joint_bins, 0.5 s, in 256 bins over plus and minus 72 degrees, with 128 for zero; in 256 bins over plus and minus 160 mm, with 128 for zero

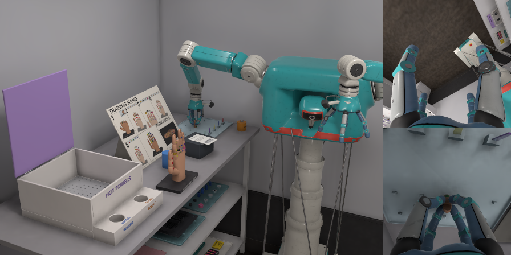R joints 156 115 69 92 79 47 48, -208 -626 36, 2 -1 -100, 72 -70 2, 14, tips 0 -14 124, 13 0 124, 0 13 124, -14 0 124. L joints 102 46 -70 82 -73 101 -30, 489 147 349, 0 0 -100, 0 -100 0, 126, tips 0 73 123, 73 0 123, 0 -73 123, -73 0 123. Torso joints 458. Base. Camera 2021 205 921, -87 -33 -36, -36 93 0

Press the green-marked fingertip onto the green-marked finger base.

127 126 127 130 127 129 128 0 128 139 120 112 128 115 128 111 115 144 128 116 128 128 128 128 128 128 128 255 128 128 128 128 128 128 128 128 128 128 128 128 128 128 128 128
